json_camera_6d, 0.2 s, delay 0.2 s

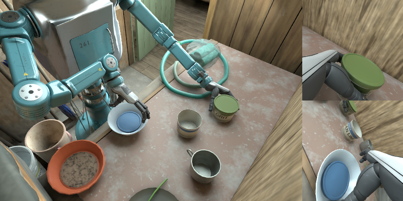R -98 59 833, -15 85 51, 90 33 -29, 96, tips 15 -38 106, 21 137 99, 4 125 113. L 333 38 908, 3 96 -28, -100 3 -2, 96, tips 15 15 122, 21 -107 123, 5 -102 125. Camera 1546, 0 -66 -75
{"right": {"position": [-0.098, 0.059, 0.833], "rotation": [0.410, -0.415, 0.812, 0.900, 0.328, -0.287], "gripper": 0.096, "thumb": [0.015, -0.038, 0.106], "index": [0.021, 0.137, 0.099], "middle": [0.004, 0.125, 0.113]}, "left": {"position": [0.333, 0.038, 0.908], "rotation": [0.009, -0.278, -0.961, -0.999, 0.028, -0.017], "gripper": 0.096, "thumb": [0.015, 0.015, 0.122], "index": [0.021, -0.107, 0.123], "middle": [0.005, -0.102, 0.125]}}

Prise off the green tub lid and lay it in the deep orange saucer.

{"right": {"position": [-0.054, 0.019, 0.818], "rotation": [0.352, -0.491, 0.797, 0.929, 0.287, -0.233], "gripper": 0.096, "thumb": [0.015, -0.032, 0.111], "index": [0.021, 0.125, 0.112], "middle": [0.004, 0.126, 0.112]}, "left": {"position": [0.333, 0.038, 0.908], "rotation": [0.015, -0.282, -0.959, -0.999, 0.024, -0.023], "gripper": 0.091, "thumb": [0.015, 0.000, 0.126], "index": [0.021, -0.105, 0.124], "middle": [0.005, -0.097, 0.125]}}
